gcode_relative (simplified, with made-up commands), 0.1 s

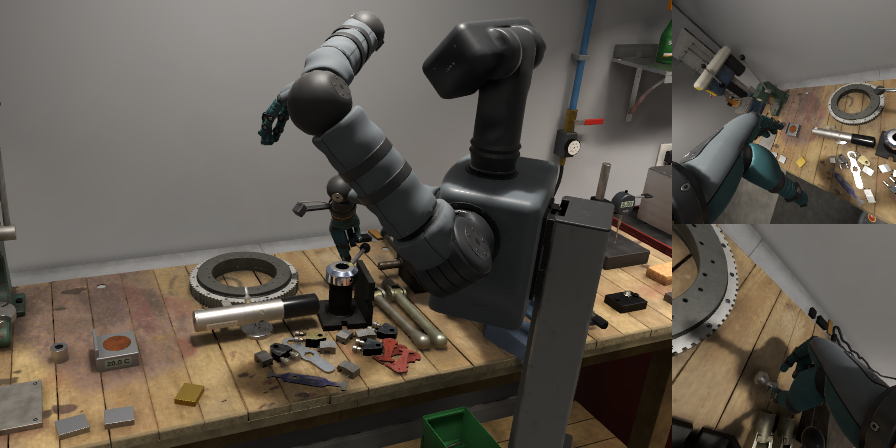R 442 -416 923, -34 6 -94, 51 -82 -24, 16, tips 15 25 124, 15 68 125, 6 44 74, -10 40 66, -22 39 60. L 382 -19 1339, 0 0 -100, -100 0 0, 96, tips 15 12 123, 21 -106 124, 4 -106 125, -13 -107 122, -28 -104 102. Camera -109 1028 1683, 34 -85 -39, -92 -39 5

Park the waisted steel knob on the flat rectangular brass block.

T1 G91 G1 X-2.5 Y0.4 Z-6.9 A0.0 B0.0 C0.0 S15.8
